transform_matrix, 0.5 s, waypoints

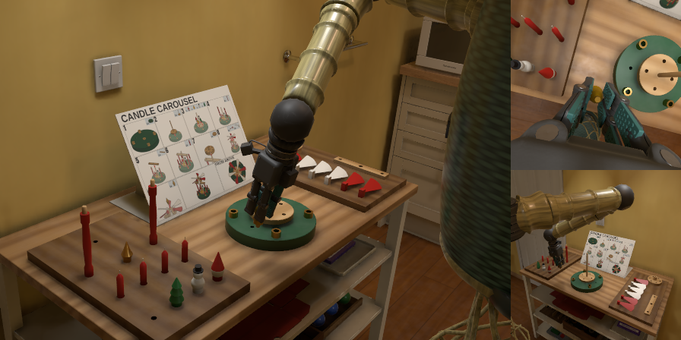R 564 -143 154, 26 -6 -96, -25 -97 0, 19. Base. Camera 143 893 752, 36 -84 -41, -91 -41 6
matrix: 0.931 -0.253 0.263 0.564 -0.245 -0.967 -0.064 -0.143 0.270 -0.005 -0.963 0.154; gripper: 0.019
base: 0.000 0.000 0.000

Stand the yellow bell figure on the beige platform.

matrix: 0.931 -0.255 0.261 0.566 -0.246 -0.967 -0.067 -0.287 0.269 -0.001 -0.963 0.137; gripper: 0.000
